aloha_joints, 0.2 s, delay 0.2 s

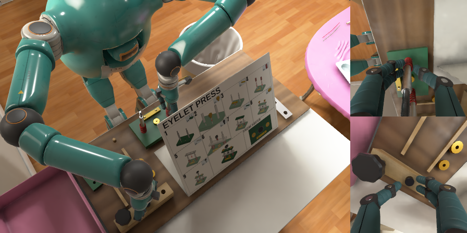R joints 118 60 -82 70 99 -88 -91, 637 -239 88, 0 0 -100, -59 80 0, 30, tips 0 -24 145, 12 24 147, -12 23 147. L joints 139 46 -98 112 -72 70 80, 417 6 86, -1 0 -100, 98 -17 -1, 15, tips 0 17 145, 12 -15 146, -12 -15 147. Torso joints 346. Base. Camera 834 -287 900, -40 31 -86, 60 80 1
[2.426, 0.795, -1.707, 1.951, -1.256, 1.230, 1.391, 0.12, 0.000, 0.017, 0.145, 0.012, -0.015, 0.146, -0.012, -0.015, 0.147, 2.054, 1.050, -1.425, 1.218, 1.725, -1.542, -1.587, 0.24, 0.000, -0.024, 0.145, 0.012, 0.024, 0.147, -0.012, 0.023, 0.147, 0.346, 0.000, 0.000, 0.000]

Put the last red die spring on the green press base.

[2.462, 0.876, -1.692, 1.976, -1.208, 1.272, 1.276, 0.33, 0.000, 0.032, 0.145, 0.012, -0.031, 0.146, -0.012, -0.031, 0.147, 2.054, 1.049, -1.425, 1.218, 1.725, -1.543, -1.586, 0.25, 0.000, -0.024, 0.145, 0.012, 0.024, 0.147, -0.012, 0.024, 0.147, 0.346, 0.000, 0.000, 0.000]
